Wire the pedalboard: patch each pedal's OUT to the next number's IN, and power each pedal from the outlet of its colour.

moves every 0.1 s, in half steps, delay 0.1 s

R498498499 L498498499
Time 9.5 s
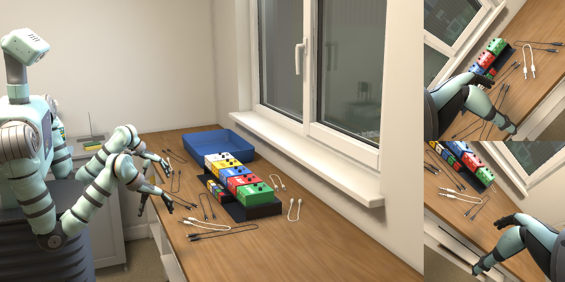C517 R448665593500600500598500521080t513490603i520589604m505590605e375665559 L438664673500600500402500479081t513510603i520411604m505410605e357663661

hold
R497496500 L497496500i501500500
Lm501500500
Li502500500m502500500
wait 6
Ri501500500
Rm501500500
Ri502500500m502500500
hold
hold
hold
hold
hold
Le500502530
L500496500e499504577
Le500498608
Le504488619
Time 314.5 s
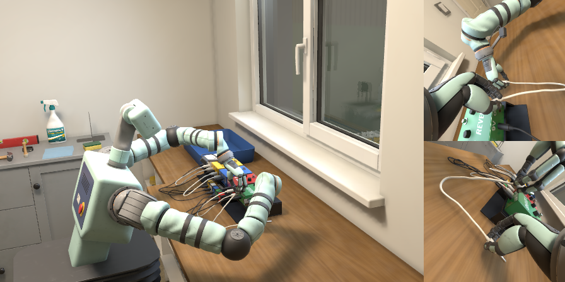C517 R534693628500600499479501598007t513529605i519548605m506549606e510670543 L516671648500600500419500559004t510468604i519455604m505447607e453637719

R489400481500514500500 L454422560500490500500
R489398481502514501500 L444434566500490500500
R492398481502514501500 L433450570502490501500
R481402485500518500500 L423464570
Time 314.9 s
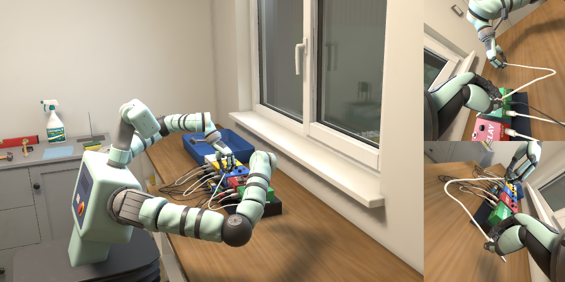C517 R532672624500600500489500599007t513529605i519548605m506549606e511657539 L506656662501600500415501553004t512468604i520455604m505448607e441627729

R463408492500524500500 L416474566499500502500
R443424502500530500500 L424480543499518502500
R422450516499536502500 L449484504502542501500
R437488530500522503500 L475486470502558501500
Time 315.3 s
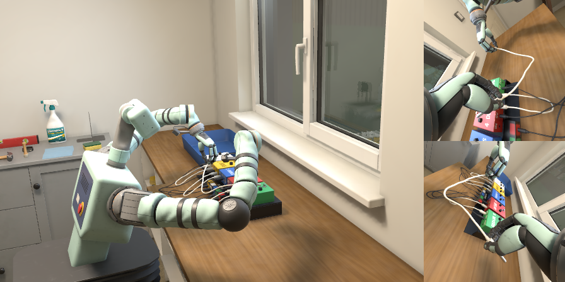C517 R523654623501600500509500600007t513529605i519548605m506549606e510643536 L490651673501600500420501560004t512468604i520455604m505448607e423625739

R481528541502492501500 L494490452500562503500
R524554544502468501500 L506492446500562503500t502484493i499506498m500512494
R548558539502458501500 L507492445500560500500t501487495i499504499m500510495
R551548529502460501500 L502492451498550499500
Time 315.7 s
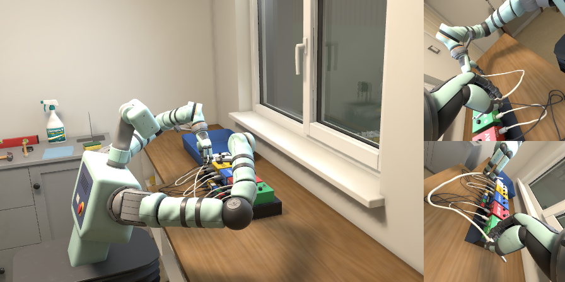C517 R521661632500600500500500600007t513529605i519548605m506549606e513645542 L489649663500600501455499589004t513468604i520454604m505449607e432629735

R538534519501468498500 L500492464498538499500t501485494i498506498m500511495
R520520513501480498500 L497494478500524500500t500488496i499505499m500510496
hold
Li499505498
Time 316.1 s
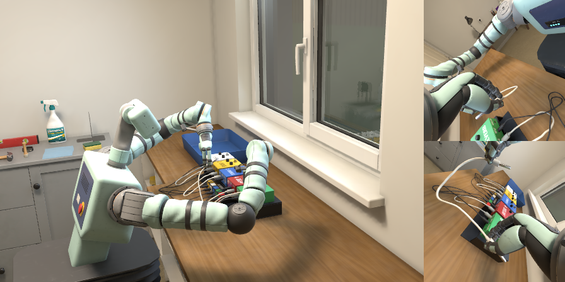C517 R529668636499600500479499598007t513529605i519548605m506549606e515653550 L490648656500600500479500598004t513468604i520455605m505449607e441630729

Lt500487495i499504498
R498498499
hold
R490492510498494499500 L497504510
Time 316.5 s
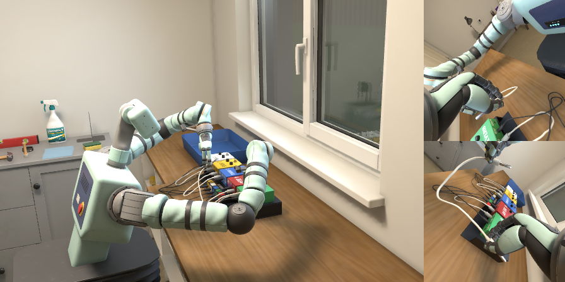C517 R529669636499600500480500598007t513529605i519548605m506549606e515653550 L490648656500600500479500598004t513468604i520455605m505449607e442631729

R475486526498486499500 L494516528
R457478545500480500500 L488528549
R441470563501472498500e508496572 L486538567
R432468572501466498500 L486544577
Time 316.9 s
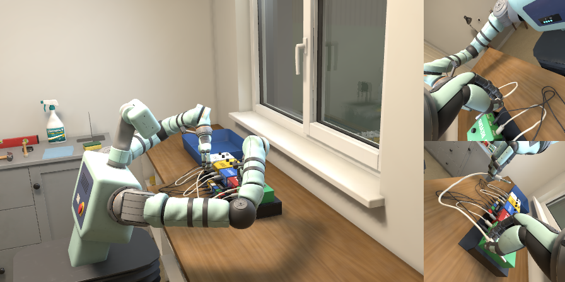C517 R522665643500600500468500595007t513529605i519548605m506549606e516652556 L488653664501600500479500598004t513468604i520455605m505449607e438634733

R431468573500466500500 L483548581501500498500t499488495m500509496
R431466573500466500500 L483550581
R431466573500466500500 L485550579t499486495i499505498m500510496e448524525
R431466573502466501500 L491554574t499484494i499506498m500511495e455524519
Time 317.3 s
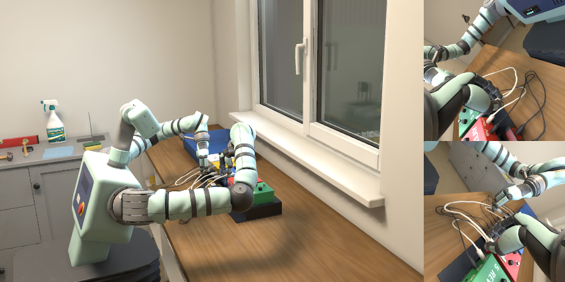C517 R507659660500600499444501583007t513529605i519548605m506549606e516648575 L485665682501600500479500598004t512468604i520455604m505449607e425641741

R429468572503466500500 L500564566t499487495i499504498m500509496e470532512
R433468570501466498500 L510566553e488534506
R437470568500466500500 L521556539
R444472556503472500500 L528538526t500486494i499505498m500510495
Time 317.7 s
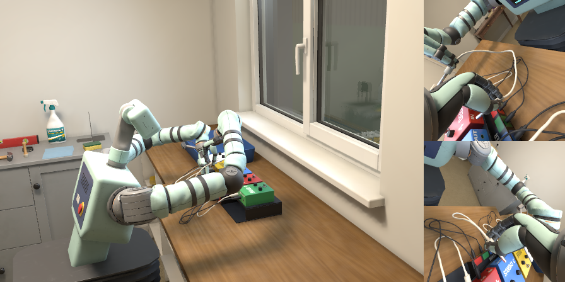C517 R493652676501600499424501565007t513529605i519548605m506549606e510641596 L486679696501600500479500598004t512468604i520455604m505449607e417647745

R457480540503480500500 L529522515t500484494i499506498m500511495
R473486522500488500500 L522510504t500482492i498507497m500512494
R490492507 Lt500485494i498505498m500511495
R497494498503500500500 L501496498t500487495i499504498m500510496
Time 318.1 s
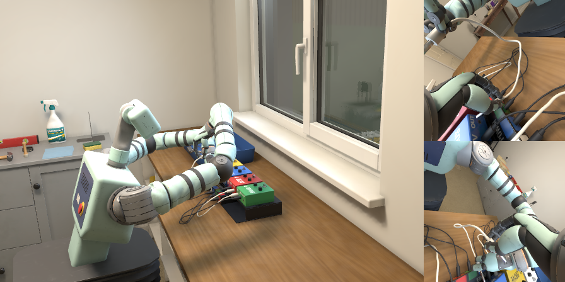C517 R485649685500600499416501554007t513529605i519548605m506549606e502636609 L492684699501600500479500598003t511468604i520456604m505449607e420651743

Lt500488496m500509496
R500498497
R498498499500500500500 Li499503499
hold
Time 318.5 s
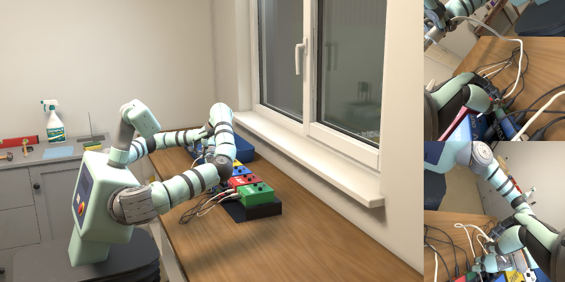C517 R485649685501600500416500555007t513529605i519548605m506549606e502636609 L492684699501600500479500598003t511468604i520456604m506448607e420651743

R498496496 L499496494
hold
hold
hold
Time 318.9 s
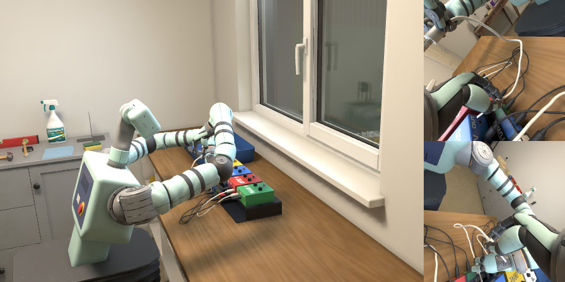C517 R485649685501600500416500554007t513529605i519548605m506549606e502636609 L492684699501600500479500598003t511468604i519456604m506448607e421651743

L502496497499516504500
L506496499497528508500
L510496500498518506500
L509496502500506503500
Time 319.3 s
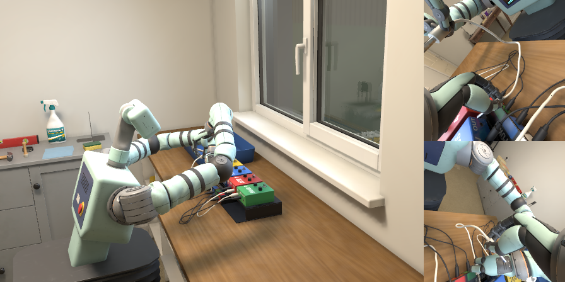C517 R485649685501600500416500554007t513529605i519548605m506549606e502636609 L493684699497600499491501600003t511468604i519456604m506448607e426651741

L507496500t501488496
L507496500
hold
Lt501487495i499504498m499510495
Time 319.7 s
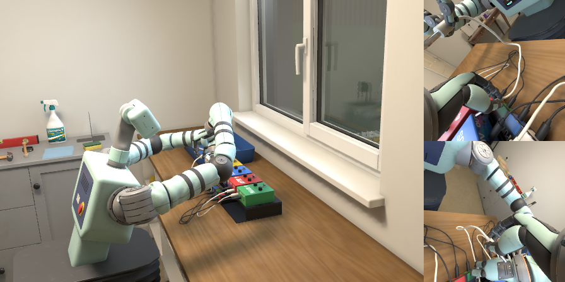C517 R485649685501600500416500554007t513529605i519548605m506549606e502636609 L495684700497600499492501600003t512467604i519456604m506448607e427651740

Lt501486494i499504498m499512495
Lt501484493i499505498m499512494
Lt500486494i499503499m500512495
Lt502493497i500502499m500505497
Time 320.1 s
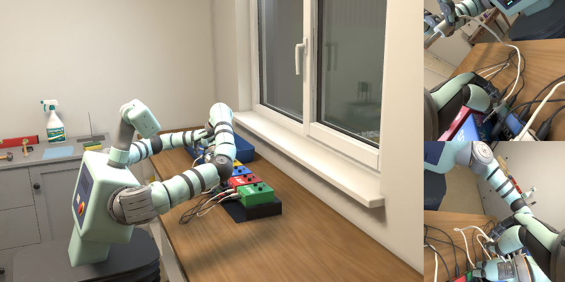C517 R485649685501600500416500554007t513529605i519548605m506549606e502636609 L495684700497600499492501600000t511461602i519457604m505455604e428651740

Lt503492497i499503499m500504498
Lt501505503i501498502m500500502
L503498500t501502503i501501502m500502502
L512498501t500501502i501502501m500503501
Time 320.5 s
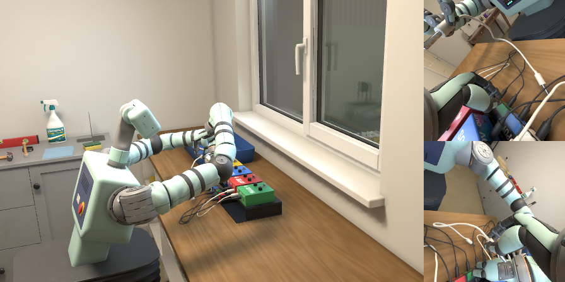C517 R485649685501600500416500554007t513529605i519548605m506549606e502636609 L495684700497600499492501600000t512464604i520455606m505455606e428651740

L518498503t501497499i500503499m500503499
L521500506t501488495i498507497m499507496
L515498504t501488495
Lt500496499i499502500m500503499
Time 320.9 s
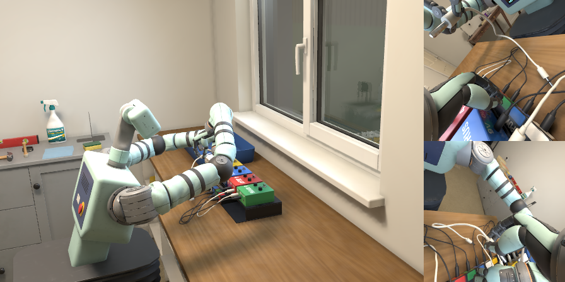C517 R485649685501600500416500554007t513529605i519548605m506549606e502636609 L500684701497600499492501600000t513462604i520457605m505458605e431652738

hold
hold
Lt500498499i500501499m500501499
Lt500504500i500496500m500495500
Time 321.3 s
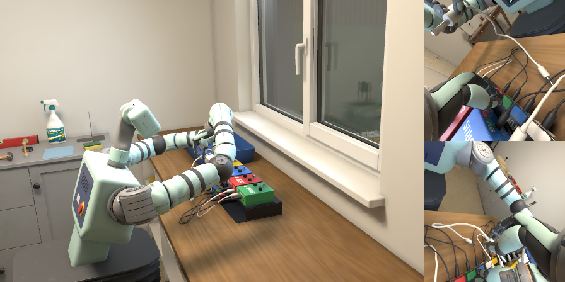C517 R485649685501600500416500554007t513529605i519548605m506549606e502636609 L500684701497600499492501600000t513464604i520457606m506458606e431652738

Lt500511500i501489500m500489500
Lt500513500i501487500m500488500
Li500491500
hold
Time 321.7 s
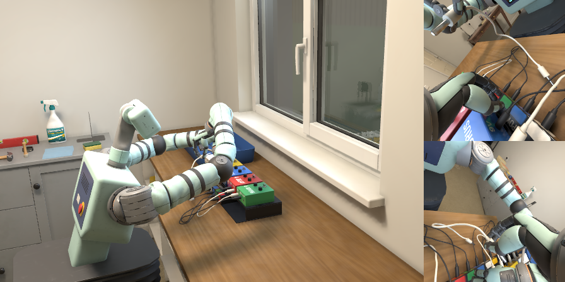C517 R485649685501600500416500554007t513529605i519548605m506549606e502636609 L500684701497600499492501600013t513473604i521447606m506447605e431652738

hold
hold
R498488496503508500500 L497484498
R498470496507520500500 L495462496
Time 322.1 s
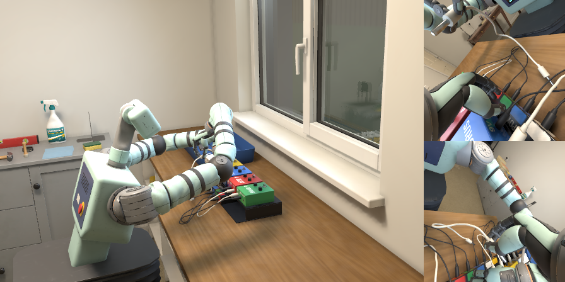C517 R485649685501600500417500555007t513529605i519548605m506549606e502636609 L499684701497600499492501600019t513477604i520445606m506445605e431652738

R499452494510534503500 L485442493500492500500
R499436494515546504500 L469428491500478500500
R498428493519554505500 L469438484500464500500
R496424495519556505500 L489464471500450500500
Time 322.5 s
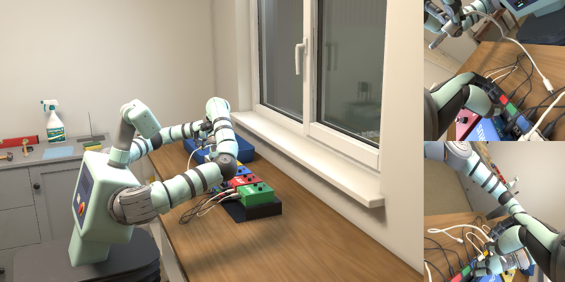C517 R485638685500600509436493576007t513529605i519548605m506549606e505633603 L495672700497600499480500598020t513477604i520445606m506445605e427646740

R499424494519556505500 L508486463500442500500
R499424494519558505500 L516494459500440500500
R498424493519558505500 L516494459500438500500
R496424495519556505500 L516492459501438498500
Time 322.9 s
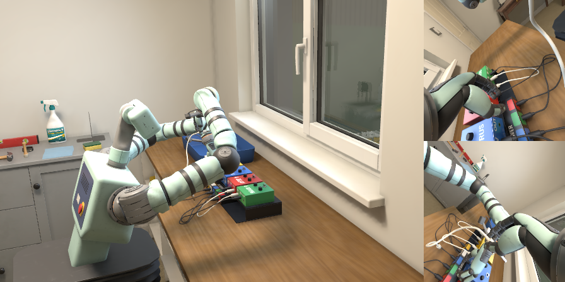C517 R485622685504597523475479594007t513529605i519548605m506549606e507624594 L497669693497600499441500581020t513477604i520445606m506445605e422642743

R499426492519556505500 L515492461501440498500
R503426487518558503500 L515494461500440500500
R509428479518558503500 L516494459500438500500
R516430469518558503500 L515494458500438500500
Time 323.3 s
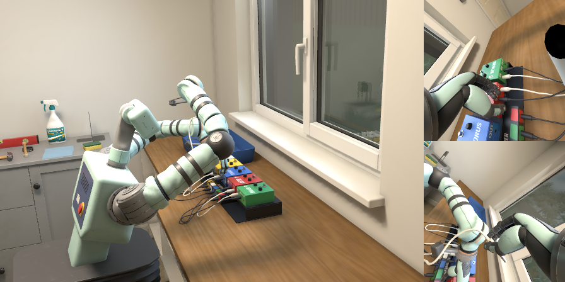C517 R486606683514594532517466592007t513529605i519548605m506549606e503609589 L501668685498600498411499545020t513477604i520445606m506445605e423637741

R526432457514558501500 L516494457501438498500
R536436444512558501500 L516494459503438500500
R545444431510554500500 L516494459500438500500
R554456423506546499500 L516494457500438500500
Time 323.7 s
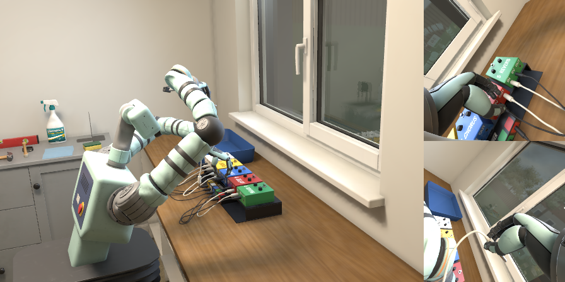C517 R493592674527591533554457572007t513529605i519548605m506549606e496595581 L505668676499600499400499500020t513477604i520445606m506445605e432629735

R558466418503540500500 L515494458501438498500
R561472418500536500500 L516494459501438498500
R557474420500534500500 L515492461502440501500
R554476423500532500500 L514492463502442501500
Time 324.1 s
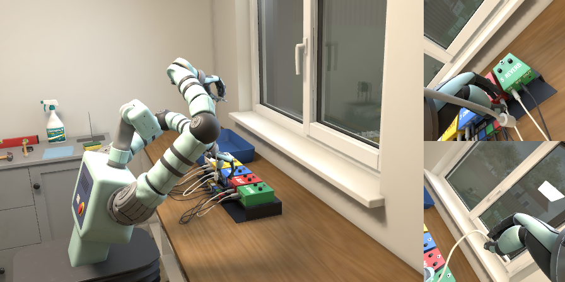C517 R507585656536590526573456552007t513529605i519548605m506549606e493590570 L509667668499600499411499455020t513477604i520445606m506445605e445619722

R547480433498528499500 L511494466501450498500
R535486451498520499500 L510494475501462498500
R519490472498512499500 L504496485501476498500
R506494489498506499500
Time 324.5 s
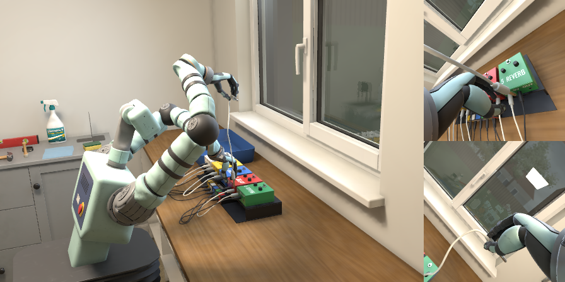C517 R516582643540590520581455538007t513529605i519548605m506549606e492589562 L511666661499600500431500428020t513477604i520445606m506445605e452610706

hold
hold
hold
hold
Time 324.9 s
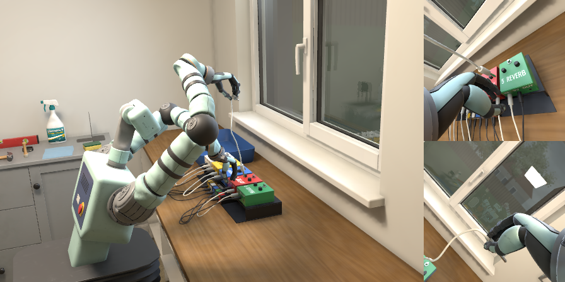C517 R517581642541589518581455537007t513529605i519548605m506549606e491589561 L511667661500600500432500426020t513477604i520445606m506445605e453609704

hold
hold
L496498502
hold
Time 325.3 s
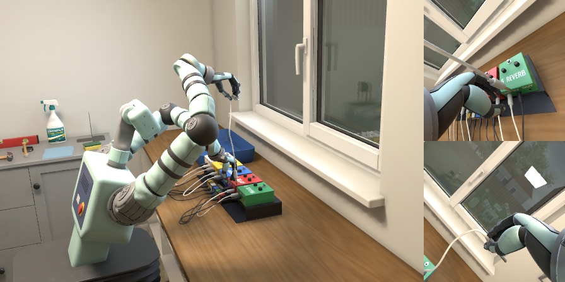C517 R517581642541589518581455537007t513529605i519548605m506549606e491589561 L511667661500600500432500427020t513477604i520445606m506445605e453609704

hold
hold
L498496499
hold
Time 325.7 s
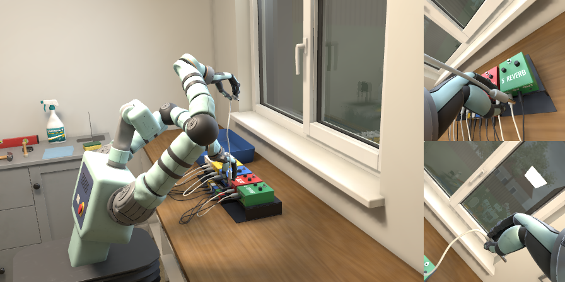C517 R517581642541589518581455537007t513529605i519548605m506549606e491589561 L511667661500600500432500427020t513477604i520445606m506445605e453609704

hold
hold
B498498496
B493492484
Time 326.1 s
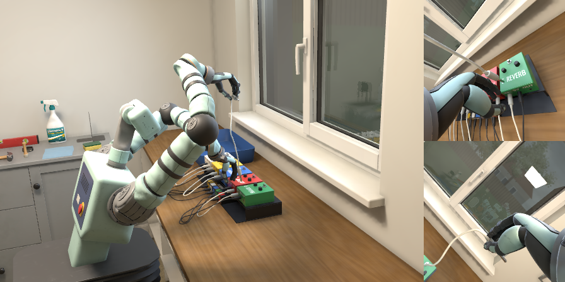C517 R517582642541590518582455537007t513529605i519548605m506549606e491589560 L512667661500600500432500427020t513477604i520445606m506445605e453609703

B485484466
B478478451
B474474442
B473473440
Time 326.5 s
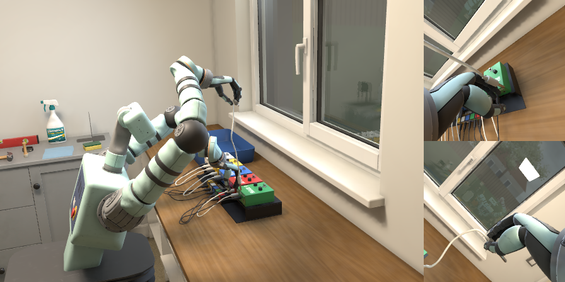C517 R517581617543590513585455527007t513529605i519548605m506549606e483589543 L513667637500600500424500435020t513477604i520445606m506445605e459608689

B476476447
B482482460
B490490477
hold
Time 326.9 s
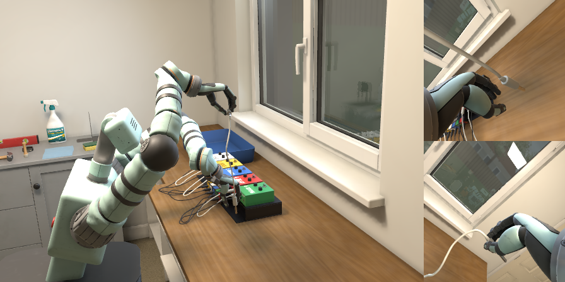C517 R511581585544589508588455515007t513529605i519548605m506549606e467589516 L511666605500600501415501447020t513477604i520445606m506445605e465609664

hold
hold
L495494496500500500500
hold
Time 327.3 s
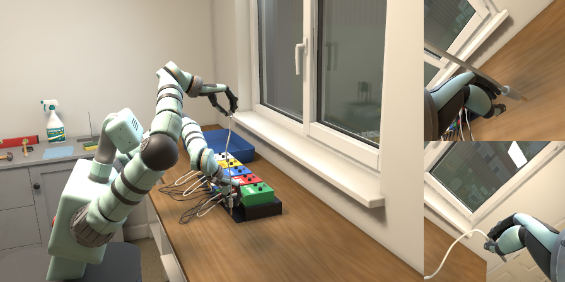C517 R512582586544590507588455514007t513529605i519548605m506549606e466589514 L511667605500600500415500447020t513477604i520445606m506445605e466609662

hold
hold
hold
hold
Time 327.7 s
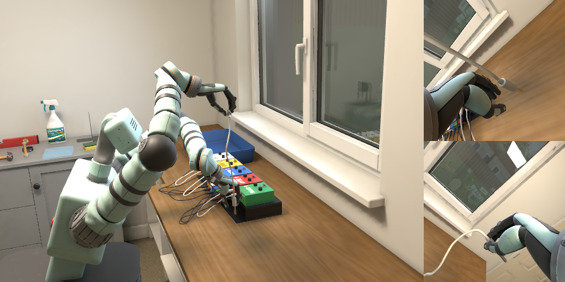C517 R511581585544589507588455514007t513529605i519548605m506549606e465589514 L511667605500600500415500447020t513477604i520445606m506445605e466609662

hold
hold
hold
hold
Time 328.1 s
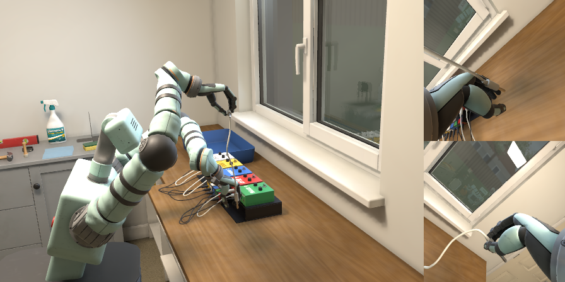C517 R511581585544589507588455514007t513529605i519548605m506549606e465589514 L511666605500600500415500447020t513477604i520445606m506445605e466609662

hold
hold
hold
hold
